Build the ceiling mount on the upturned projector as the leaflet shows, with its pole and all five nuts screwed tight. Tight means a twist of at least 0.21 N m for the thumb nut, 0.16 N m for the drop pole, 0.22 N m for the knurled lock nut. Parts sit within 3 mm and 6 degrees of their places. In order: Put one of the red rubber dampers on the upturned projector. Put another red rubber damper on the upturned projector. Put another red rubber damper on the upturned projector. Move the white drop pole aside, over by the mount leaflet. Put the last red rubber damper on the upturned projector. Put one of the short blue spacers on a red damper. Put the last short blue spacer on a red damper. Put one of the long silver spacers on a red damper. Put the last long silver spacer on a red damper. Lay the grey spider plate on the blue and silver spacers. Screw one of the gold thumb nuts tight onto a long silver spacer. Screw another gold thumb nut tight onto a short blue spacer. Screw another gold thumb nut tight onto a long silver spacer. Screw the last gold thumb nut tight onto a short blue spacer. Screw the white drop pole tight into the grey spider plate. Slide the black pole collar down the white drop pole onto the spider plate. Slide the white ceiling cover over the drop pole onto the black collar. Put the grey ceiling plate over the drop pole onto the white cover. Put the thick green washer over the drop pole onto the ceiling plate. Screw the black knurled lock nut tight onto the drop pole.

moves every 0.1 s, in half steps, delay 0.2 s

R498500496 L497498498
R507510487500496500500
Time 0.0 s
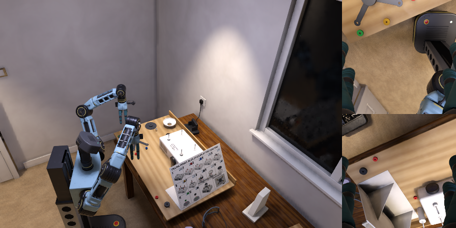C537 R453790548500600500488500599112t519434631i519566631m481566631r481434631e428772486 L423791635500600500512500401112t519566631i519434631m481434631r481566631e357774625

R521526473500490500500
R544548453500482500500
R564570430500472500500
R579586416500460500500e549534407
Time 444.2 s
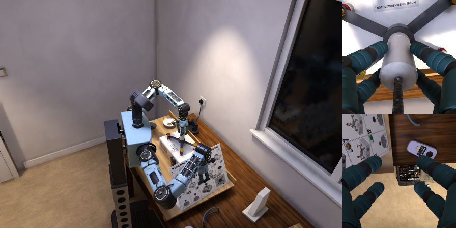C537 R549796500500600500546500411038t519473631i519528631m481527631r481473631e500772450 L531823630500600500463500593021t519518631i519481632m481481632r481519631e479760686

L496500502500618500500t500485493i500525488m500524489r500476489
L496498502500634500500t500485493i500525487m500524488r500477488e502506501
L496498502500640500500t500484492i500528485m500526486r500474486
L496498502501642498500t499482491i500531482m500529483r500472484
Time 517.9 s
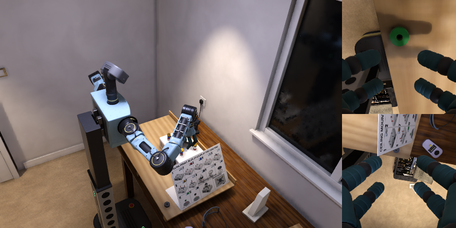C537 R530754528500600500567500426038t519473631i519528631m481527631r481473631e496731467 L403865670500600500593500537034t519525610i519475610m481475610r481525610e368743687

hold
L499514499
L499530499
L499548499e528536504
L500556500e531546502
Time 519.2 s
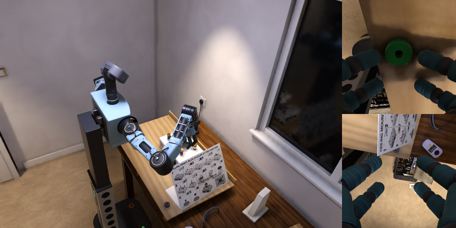C537 R530754527500600500567500426038t519473631i519528631m481527631r481473631e496730467 L403877670500600500593500537035t519525610i519475610m481475610r481525610e376753687

L497504500
L499508499
L499508499
L499508499
L499508499
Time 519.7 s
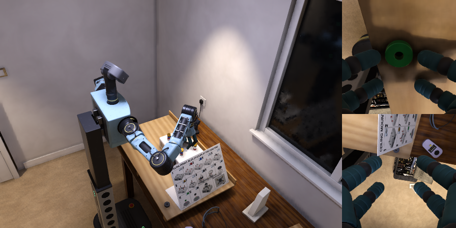C537 R530754528500600500567500426038t519473631i519528631m481527631r481473631e496730467 L403878670500600500593500537035t519525610i519475610m481475610r481525610e376754687

L499500499
hold
hold
hold
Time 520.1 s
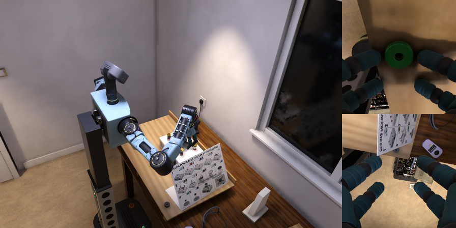C537 R530754527500600500567500426038t519473631i519528631m481527631r481473631e496730467 L403879670500600500593500537034t519525610i519475609m481475610r481525610e376754687

Lt500501501i500499501
hold
Lt500499500i500501500r500499500
Lt500496499i500504499m500504499r500496499
L499500501
Lt500496499i500504499m500504499r500496499
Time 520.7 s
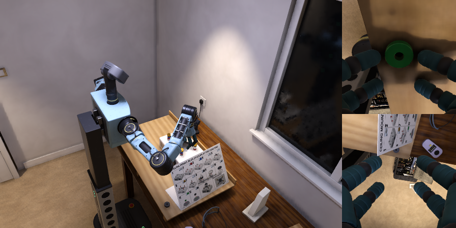C537 R530754527500600500567500426038t519473631i519528631m481527631r481473631e496730467 L403879670500600500593500537034t519525610i519475610m481475610r481525610e376754687

Lt500495500i500505500m500505500r500495500
Lt500495500i500505500m500505500r500495500
Lt500499500i500501500m500505500r500495500
L499500499t500501500i500499500m500505500r500495500
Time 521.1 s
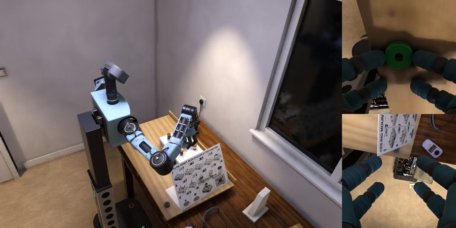C537 R530754528500600500567500426038t519473631i519528631m481527631r481473631e496730467 L403879670500600500593500537024t519520609i519480609m481480609r481520609e376754687

Lm500505500r500495500
Lm500505500r500495500
Lm500505500r500495500
L499500499m500505500r500495500
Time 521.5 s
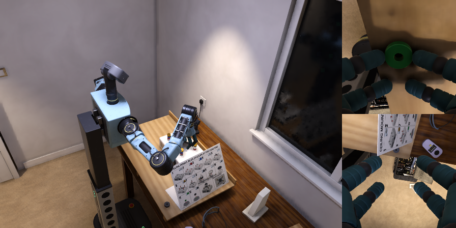C537 R530754528500600500567500426038t519473631i519528631m481527631r481473631e496730467 L403879670500600500593500537025t519520610i519479610m481486609r481514609e376754687

L500500497m500505500r500495500
Lm500505500r500495500
Lm500505500r500495500
Lt500496498i500506497m500503497r500497497
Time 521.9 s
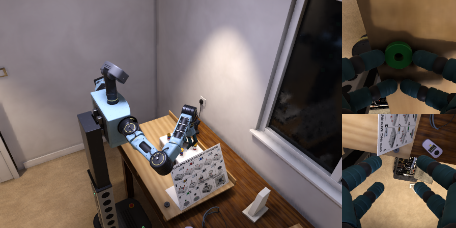C537 R530754528500600500567500426038t519473631i519528631m481527631r481473631e496730467 L403879670500600500593500537025t519520610i519479610m481492609r481508609e376754687

Lt500491495i500513492m500509492r500491492
Lt500488491i500518487m500514486r500486486
Lt500489492
Lt500492496i500513493m500513490r500488490
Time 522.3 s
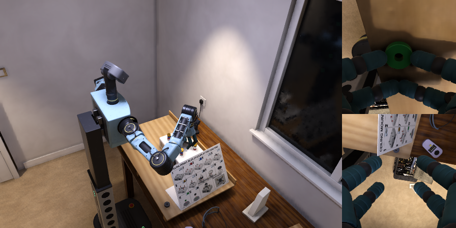C537 R530754528500600500567500426038t519473631i519528631m481527631r481473631e496730467 L404879670500600500593500537020t519518608i519482608m481494608r481505607e376754687

Lt500491495m500513489
Li500514492r500487489
L497504500t500490494i500515491m500514488r500486488
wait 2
L501476499
L510448496
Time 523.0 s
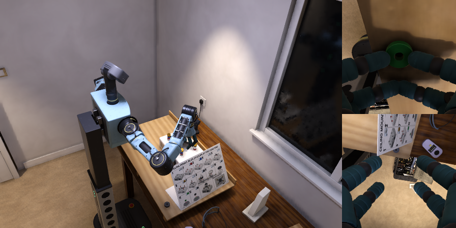C537 R530754527500600500567500426038t519473631i519528631m481527631r481473631e496730467 L404878670500600500593500537016t519516607i519484607m481495607r481505607e376754687

L542422484500498500500
L580412469t500490494i500516488
L613412456
L633416448i500517486m500515488r500485488
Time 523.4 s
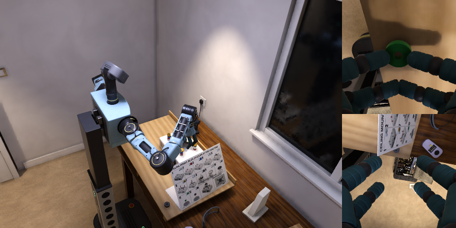C537 R530754528500600500567500426038t519473631i519528631m481527631r481473631e496730467 L407870669500600500593500538015t519515607i519483609m481495607r481505607e373750687

L642420446
L645420446e580520515
L644420445e593518514
L644420445e606516510
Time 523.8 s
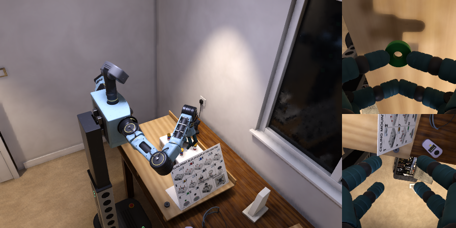C537 R530754527500600500567500426038t519473631i519528631m481527631r481473631e496730467 L428857661500600500593500538015t519515607i519483609m481495608r481505608e378750689

L641422445
L642422446
L642422446
L644420445
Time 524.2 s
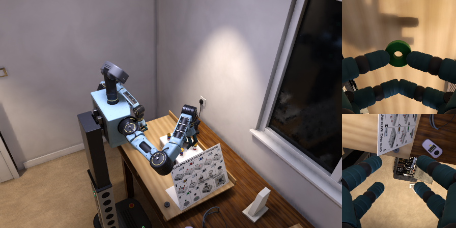C537 R530754528500600500567499426038t519473631i519528631m481527631r481473631e496730467 L452844652500600500593500538015t519515607i519483609m481495608r481505608e394753691

L644420445
L642420446
L641422445e626484452
L641422445
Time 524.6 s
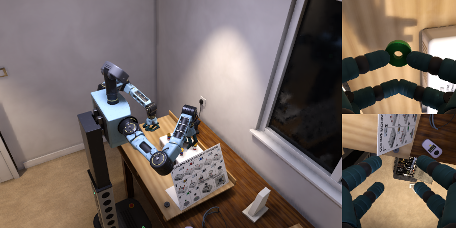C537 R530754527500600500567499426038t519473631i519528631m481527631r481473631e496730467 L475832644499600500593501538015t519515607i519483609m481495608r481505608e414754688

L642420446t500491495i500518485m500515486
L641420447
L641420447
L639422446
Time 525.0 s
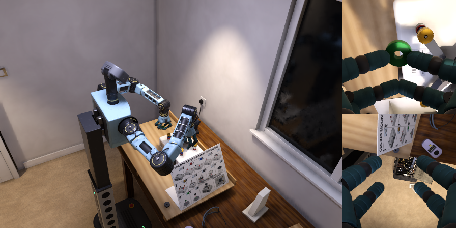C537 R530754527500600500567500426038t519473631i519528631m481527631r481473631e496731467 L499819635499600500593501538015t519515608i519484609m481495608r481505608e434752679

L638424447
L630434451
L601466463
L568500474
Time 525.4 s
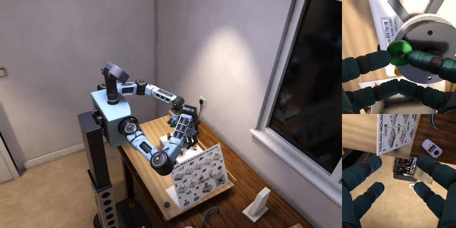C537 R530754527500600500567499426038t519473631i519528631m481527631r481473631e496731467 L522807626498600500593502538015t519516609i519485608m481495608r481505608e452746663

L533516489
hold
hold
Lt500489492i500516487
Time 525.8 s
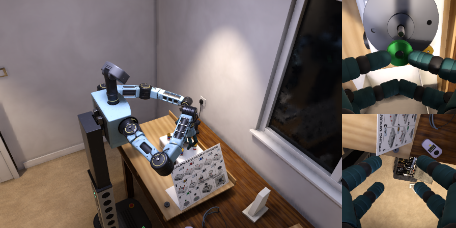C537 R530755527500600500567500426038t519473631i519528631m481527631r481473631e496731467 L534805621498600500593502538015t519516609i519485608m481495608r481505608e461744646

hold
hold
hold
hold
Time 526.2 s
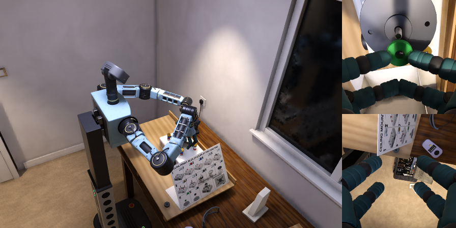C537 R530754527500600500567500426038t519473631i519528631m481527631r481473631e496731467 L534806622499600500593501538015t519516609i519485608m481495608r481505608e461744645

hold
hold
L496498504
L493500507
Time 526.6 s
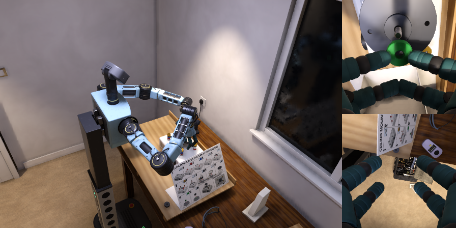C537 R530754527500600500567500426038t519473631i519528631m481527631r481473631e496731467 L534806622500600500593500538015t519516609i519485608m481495608r481505608e461744646

L491502511
L489504512
L489504512
L489504512
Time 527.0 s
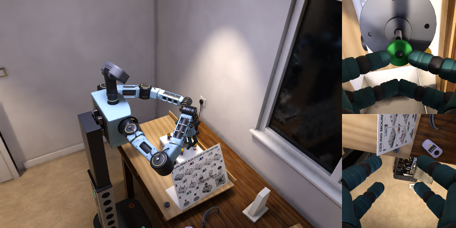C537 R530754527500600500567500426038t519473631i519528631m481527631r481473631e496731467 L533806623500600500593500538015t519516609i519485608m481495608r481505608e461744647

L491504511
L492506509
L493508507
L493510504
